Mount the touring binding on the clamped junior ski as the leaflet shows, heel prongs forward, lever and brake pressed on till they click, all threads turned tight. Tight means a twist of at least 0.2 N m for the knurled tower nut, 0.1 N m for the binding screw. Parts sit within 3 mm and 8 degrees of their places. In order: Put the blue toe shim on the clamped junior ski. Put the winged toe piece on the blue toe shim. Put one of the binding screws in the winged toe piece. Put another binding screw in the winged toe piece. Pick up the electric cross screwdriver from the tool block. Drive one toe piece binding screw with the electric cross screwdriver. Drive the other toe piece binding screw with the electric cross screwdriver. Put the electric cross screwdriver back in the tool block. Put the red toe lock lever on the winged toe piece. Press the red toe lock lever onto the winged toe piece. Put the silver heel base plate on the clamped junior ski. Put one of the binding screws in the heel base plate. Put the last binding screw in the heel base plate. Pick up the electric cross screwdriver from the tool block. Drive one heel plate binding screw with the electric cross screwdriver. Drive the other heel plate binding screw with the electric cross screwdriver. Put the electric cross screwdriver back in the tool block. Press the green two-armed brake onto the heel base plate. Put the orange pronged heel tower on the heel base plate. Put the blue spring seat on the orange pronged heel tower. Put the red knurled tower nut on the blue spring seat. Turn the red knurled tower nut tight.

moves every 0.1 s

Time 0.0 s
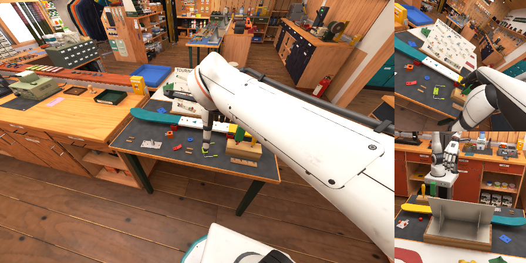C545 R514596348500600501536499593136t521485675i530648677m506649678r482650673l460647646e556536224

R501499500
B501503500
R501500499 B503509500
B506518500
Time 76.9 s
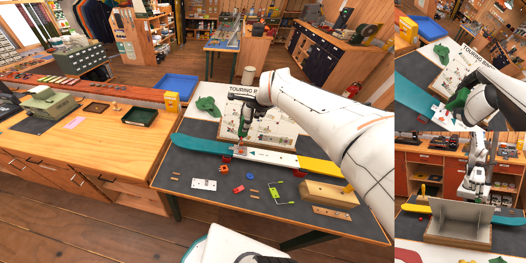C545 R554612374499600499523501597035t521539676i533596678m509596678r485561579l469560572e545533239

R500505499
hold
hold
hold
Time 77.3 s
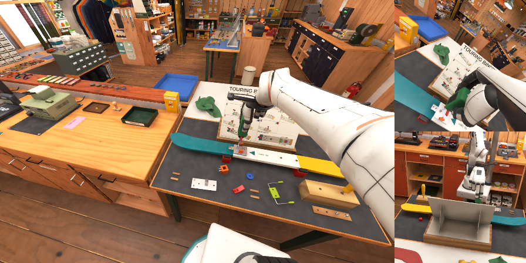C545 R554612374499600499523502597035t521539676i533596678m509596678r485561579l469560572e545533239

hold
R501505499
hold
hold
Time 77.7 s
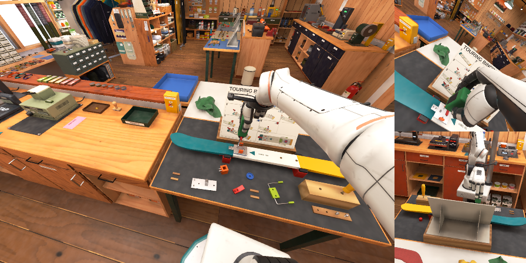C545 R554612374499600499523502597035t521539676i533596678m509596678r485561579l469560572e545533239

R500505498
hold
hold
hold
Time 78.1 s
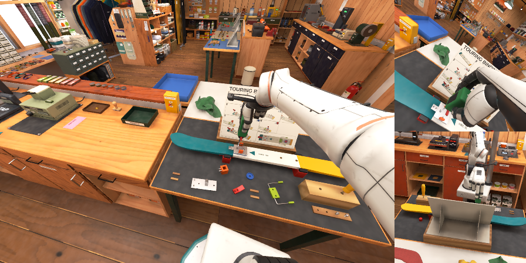C545 R554612374499600499523501597035t521539676i533596678m509596678r485561579l469560572e545533239

hold
R501505499
hold
hold
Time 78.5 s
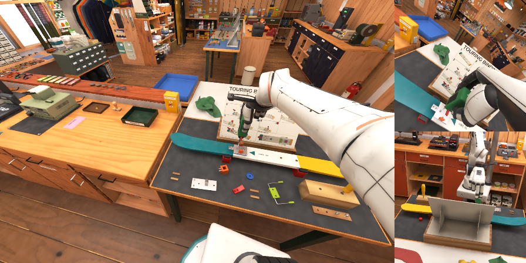C545 R554612374499600499523501597035t521539676i533596678m509596678r485561579l469560572e545533239

hold
hold
R500505499
hold
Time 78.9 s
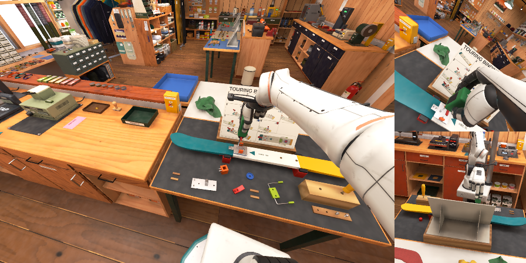C545 R554613374499600499523502597035t521539676i533596678m509596678r485561579l469560572e545533239

hold
hold
hold
hold
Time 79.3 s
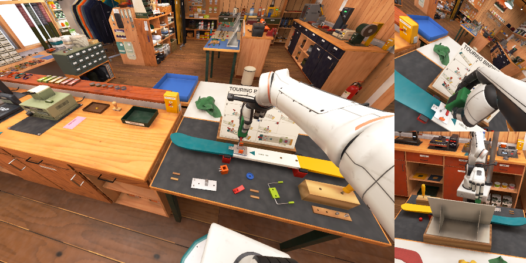C545 R554613374499600498523502597035t521539676i533596678m509596678r485561579l469560572e545533239

hold
hold
hold
hold
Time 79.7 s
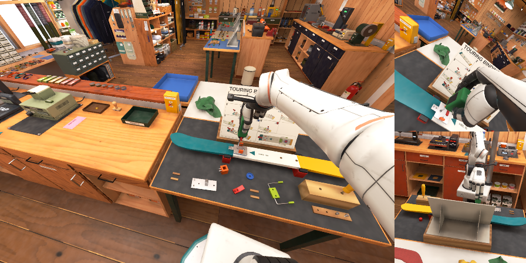C545 R554613374499600499523502597035t519539676i533595678m509596678r485561579l469560572e545533239

R501504498t507539486
hold
Rt513540486m499477491
R502504499
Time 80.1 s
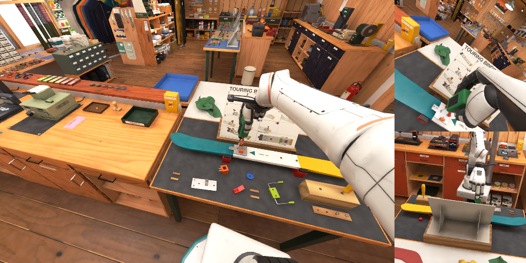C545 R554613374499600499522501598034t511539675i534591677m510597678r485561579l469560572e545533239

Rt520541486i497485495
hold
Rt521541486
hold
R501505498t522541486m497476491
hold
Rt523542486i497484495
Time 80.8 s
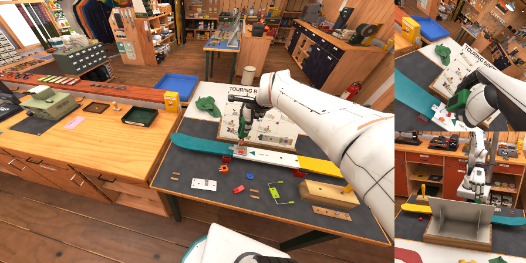C545 R554613374500600499521501598035t512538676i534591678m510597678r485561579l469560572e545533239

Rt524542485
hold
Rt525542485
hold
Rt526542484
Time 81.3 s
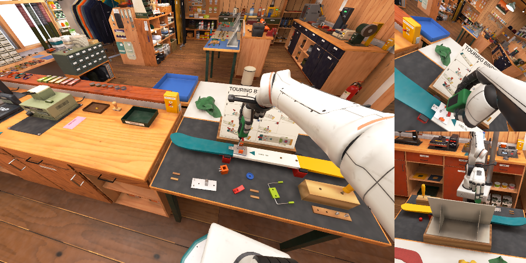C545 R554613374500600499521501598035t513538676i534591678m510597678r485561579l469560572e545533239

R501502499
R501499498499502500500
R501499498500496500500t526543484i497483494m497476490
R501498499500490500500
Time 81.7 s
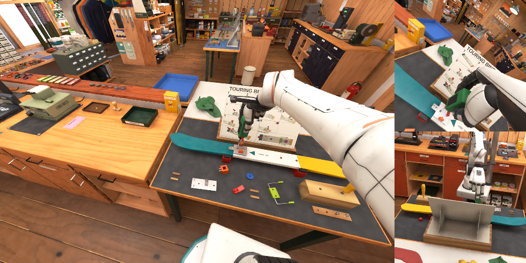C545 R554613374500600499513501599035t518538676i534593678m510597678r485561579l469560572e545533239

R501497499500490500500
R500496499500492500500
R500495499500495501500i496480493m498479491
R500494499500496501500
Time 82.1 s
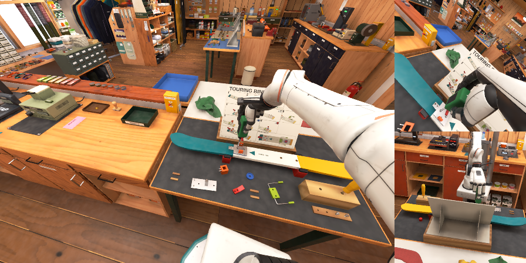C545 R554613373500600498499502600036t523538677i533595678m508595678r485561579l469560572e545533240

R500493499501495500500
R501491499501496500500t515542484m500480492
R501488499500497500500
R500485499501498500500t500541485i499479494m500482493
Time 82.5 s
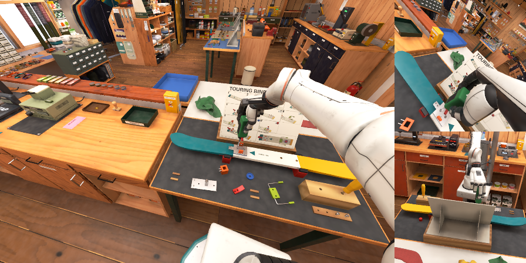C545 R554613373501600497489503599035t527538677i532596678m508594678r485561579l469560572e545533241

R500485499
hold
hold
hold
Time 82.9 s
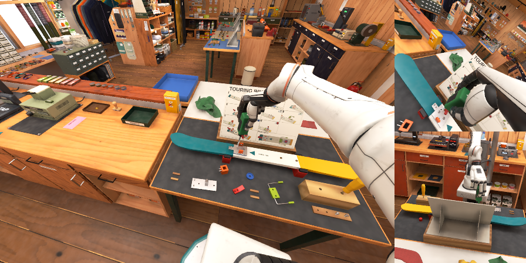C545 R554609374500600499489501599035t525538677i534596678m508594678r485561579l469560572e545533241

hold
hold
R501500498t503541485m500481492
hold
hold
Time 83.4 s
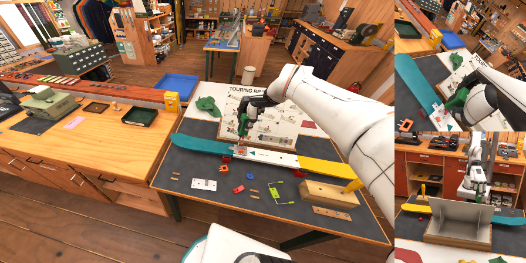C545 R554609373500600499489501599035t525538677i534596678m509594678r485561579l469560572e545533241

R500499499499499500500
hold
hold
R503493497501504500500t504541485
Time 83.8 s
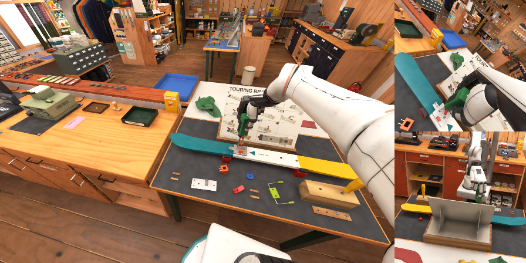C545 R554610373501600498488502599035t525538677i534596678m509594678r485561579l469560572e545533241

R507488496501509500500
R515488494500512499500
R521493494500512498500
R518500495500510499500
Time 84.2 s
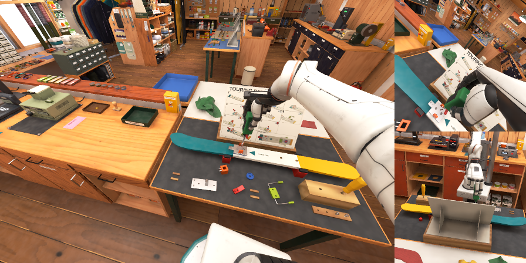C545 R560606372501600498504501600035t526538677i534596678m509594678r485561579l469560572e544533238

R511507496500507499500
R505506498500504499500t504541485i497478493
hold
hold
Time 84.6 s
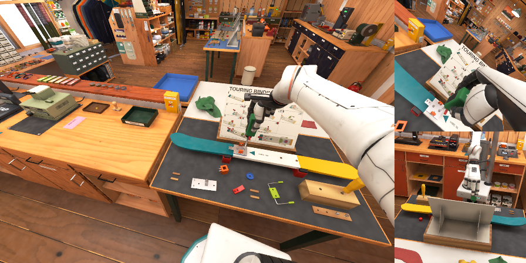C545 R563608371501600498512501599035t526538677i534596678m509594678r485561579l469560572e544533237

hold
R500499499
hold
R500498500t505541485
hold
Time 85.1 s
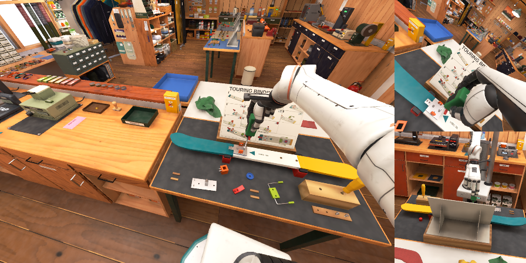C545 R563608371502600498512501599035t527538677i534596678m509594678r485561579l469560572e544533237

hold
hold
R501501500
R501504500499500500500
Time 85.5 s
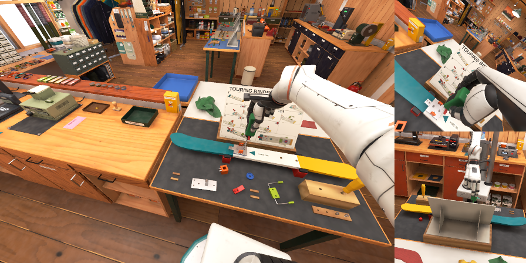C545 R563609371502600498511502599035t528538677i534596678m509593678r485561579l469560572e544533238

R501504500
R501502499
R500501499
R500501499
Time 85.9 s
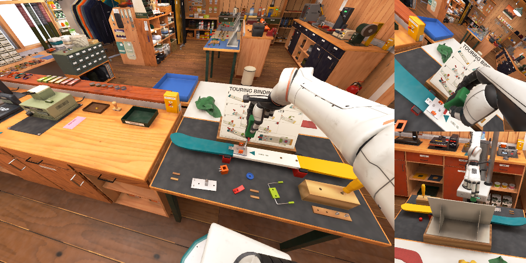C545 R563611371502600497511502599035t528538677i534596678m509593678r485561579l469560572e544533239

R500502499
R501503499
R501503499
R500503499
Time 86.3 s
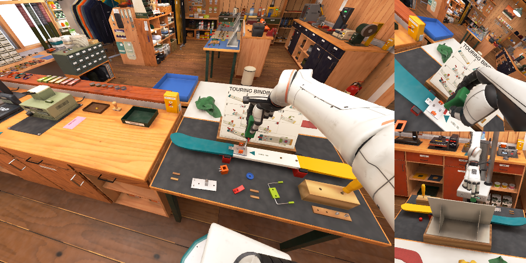C545 R563612372502600498511502599035t528538677i534596678m509593678r485561579l469560572e544533239

R500504499
hold
hold
hold
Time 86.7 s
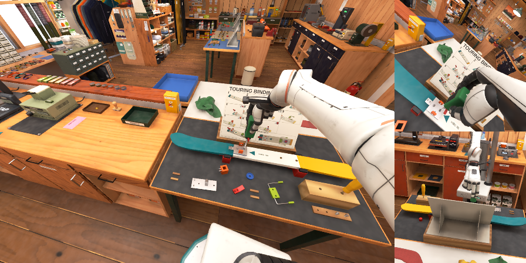C545 R563612372502600498511502599035t528538677i534596678m509593678r485561579l469560572e544533239

hold
hold
hold
hold
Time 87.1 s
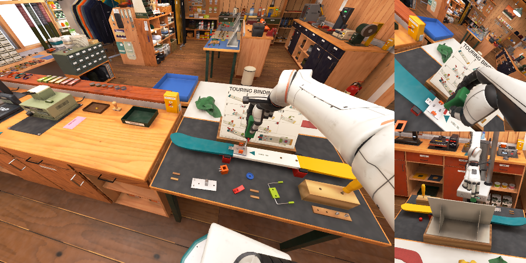C545 R563612372502600498511502599035t528538677i534596678m509593678r485561579l469560572e544533239

hold
hold
hold
R501504499
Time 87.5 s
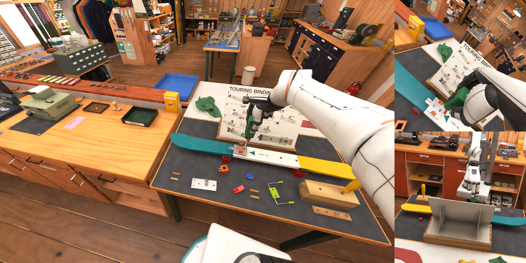C545 R563612372502600498511502599035t528538677i534596678m509593678r485561579l469560572e544533239

hold
hold
hold
hold
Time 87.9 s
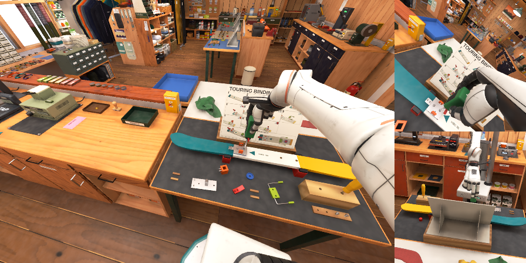C545 R563612372502600498511502599035t528538677i534596678m509593678r485561579l469560572e544533239

hold
hold
hold
R500504498
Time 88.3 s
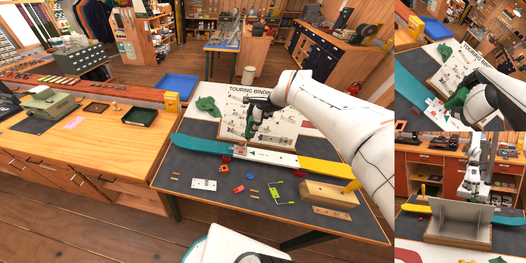C545 R563612372502600498511502599035t528538677i534596678m509593678r485561579l469560572e544533239

hold
hold
hold
hold
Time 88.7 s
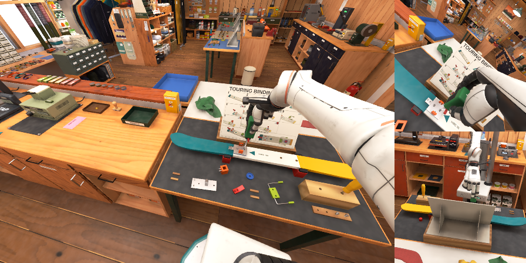C545 R563612371502600498511502599035t528538677i534596678m509593678r485561579l469560572e544533239

R501504499
hold
hold
hold
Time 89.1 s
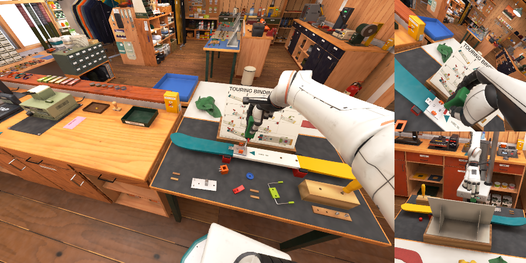C545 R563612372502600498511502599035t528538677i534596678m509593678r485561579l469560572e544533239

hold
hold
R500504499
hold
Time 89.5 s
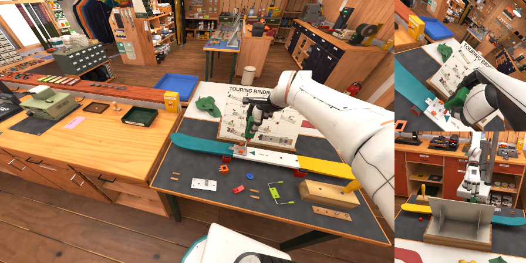C545 R563612372502600498511502599035t528538677i534596678m509593678r485561579l469560572e544533239

hold
hold
hold
hold
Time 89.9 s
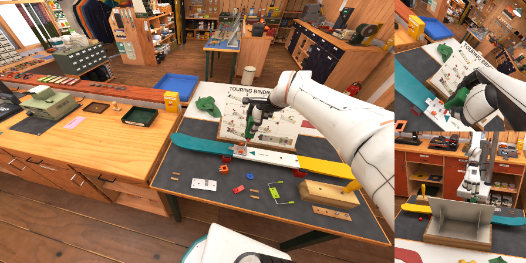C545 R563612372502600498511502599035t528538677i534596678m509593678r485561579l469560572e544533239

R501504499
hold
hold
hold
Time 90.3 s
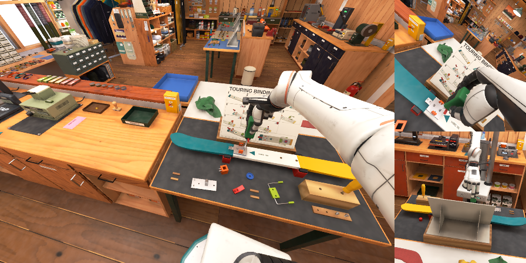C545 R563613372502600498511502599035t528538677i534596678m509593678r485561579l469560572e544533239

hold
hold
hold
R500504499
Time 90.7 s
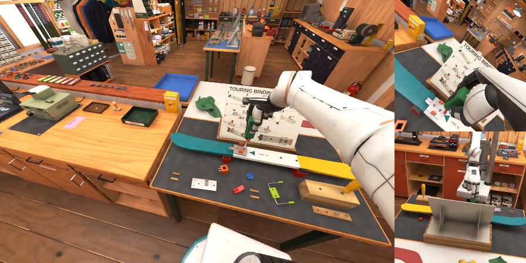C545 R563613372502600498511502599035t528538677i534596678m509593678r485561579l469560572e544533239

hold
hold
hold
hold
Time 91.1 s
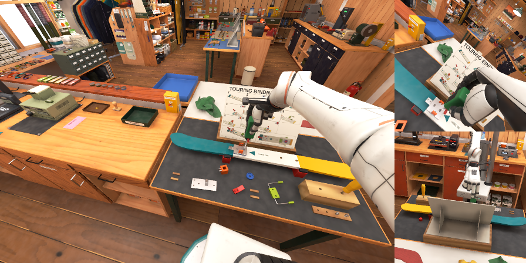C545 R563613372502600498511502599035t528538677i534596678m509593677r485561579l469560572e544533239

hold
hold
R501504498
R501505498
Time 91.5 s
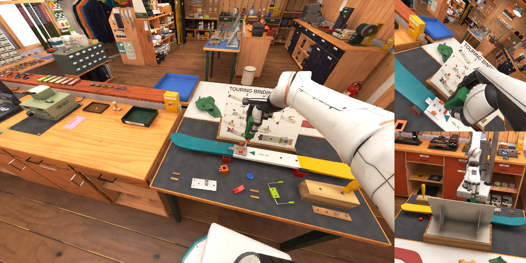C545 R563613372502600498511502599035t528538677i534596678m509593677r485561579l469560572e544533239

hold
hold
R501505499
R501505499500501500500t509541485
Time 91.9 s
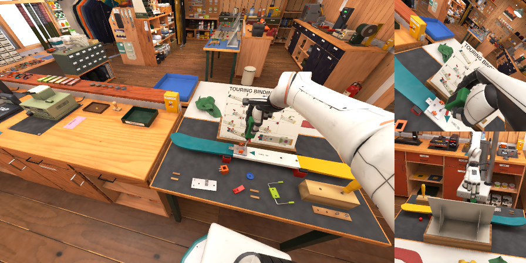C545 R563613372502600498510502599035t520539676i534594678m510596678r485561579l469560572e544533239

hold
Rt515541485i496481494m498477491
hold
Rt517541484i496480494
hold
R502502498t519542484
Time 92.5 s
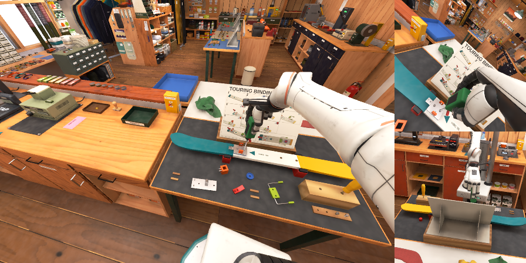C545 R563613372502600498509501600035t519539676i534594678m510597678r485561579l469560572e544533239

R502500498499502500500
R502499498499496500500
R502498499500490500500t520542484
R501497499500489500500
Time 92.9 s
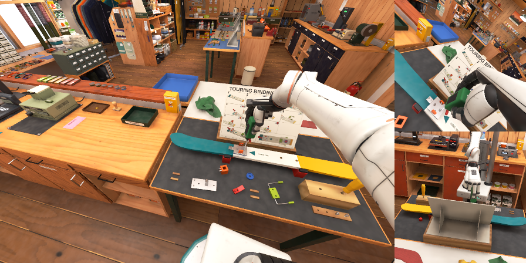C545 R563613371502600498499502600036t524538677i534595678m510595678r485561579l469560572e544533240

R500496499500491500500
R500495499501493501500
R500494499501494501500
R500493500500494500500i497478493m498482492
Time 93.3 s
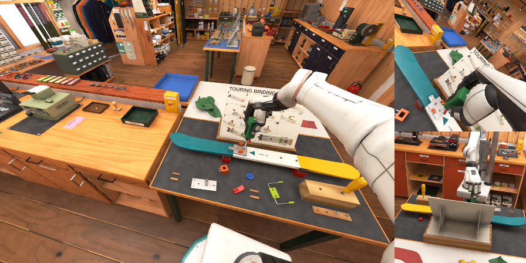C545 R563613371502600498484502599035t530538677i533596678m509593677r485561579l469560572e544533242

R500491500500495500500
R500488499501497500500t508542484
R500486499501498501500t495541485i498478493m500484493
R500486499500499501500
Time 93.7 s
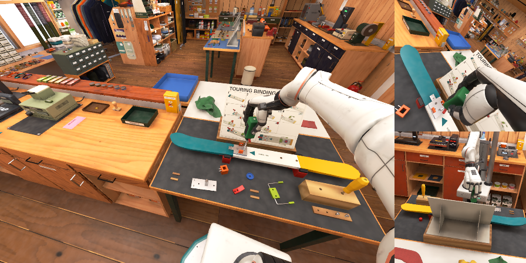C545 R563612371503600499476502597034t533539677i533597678m508591677r485561579l469560572e545533243

R501488498
R501501498
hold
Rt500540485
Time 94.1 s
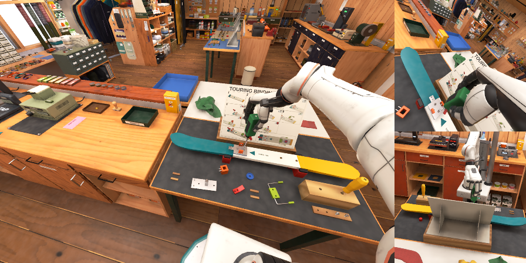C545 R563609372502600499477502597035t528539677i533596678m508593677r485561579l469560572e545533243

hold
R505494495500501500500t501540485m500481492
R513485489500502500500
R524481482500503500500t502541485
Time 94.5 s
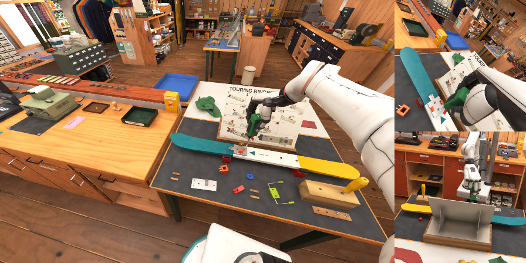C545 R566607370502600498478502598035t528539677i533596678m509593677r485561579l469560572e544533241

R535486474500505500500
R542493469499506500500
R544496468499506500500
R545497468499506499500t503541484
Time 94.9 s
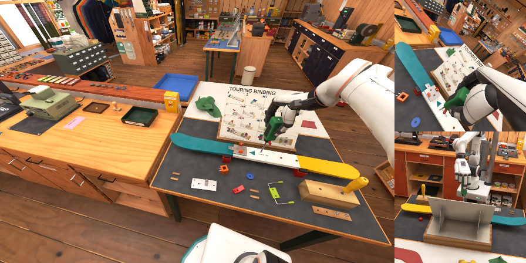C545 R583603357502600499486501599035t529539677i533596678m509593677r485561579l469560572e541533236

R544500468499506499500
R543501468499506499500
R544501468498506499500
R545502467498507500500
